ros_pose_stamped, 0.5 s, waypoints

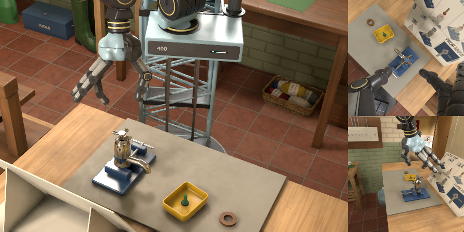R 657 -134 266, 35 6 -94, 31 -95 5, 69, tips 0 -47 176, 30 124 158, 0 45 178, -30 123 158. Base. Camera 1825 45 1144, -78 -2 -63, -6 100 4
pose: {position: {x: 0.6567, y: -0.1340, z: 0.2665}, orientation: {x: -0.971, y: -0.160, z: -0.180, w: 0.003}}
gripper: {position: 0.0685}
thumb: {thumb_x: 0.0000, thumb_y: -0.0472, thumb_z: 0.1757}
index: {index_x: 0.0303, index_y: 0.1240, index_z: 0.1575}
middle: {middle_x: 0.0000, middle_y: 0.0446, middle_z: 0.1780}
ring: {ring_x: -0.0303, ring_y: 0.1234, ring_z: 0.1582}
base: {forward: 0.0000, left: 0.0000, turn_left: 0.000}

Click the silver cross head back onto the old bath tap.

pose: {position: {x: 0.6557, y: -0.1347, z: 0.2709}, orientation: {x: -0.971, y: -0.161, z: -0.178, w: 0.004}}
gripper: {position: 0.0701}
thumb: {thumb_x: 0.0000, thumb_y: -0.0481, thumb_z: 0.1757}
index: {index_x: 0.0303, index_y: 0.1245, index_z: 0.1568}
middle: {middle_x: 0.0000, middle_y: 0.0451, middle_z: 0.1780}
ring: {ring_x: -0.0303, ring_y: 0.1248, ring_z: 0.1565}
base: {forward: -0.0002, left: 0.0000, turn_left: 0.000}
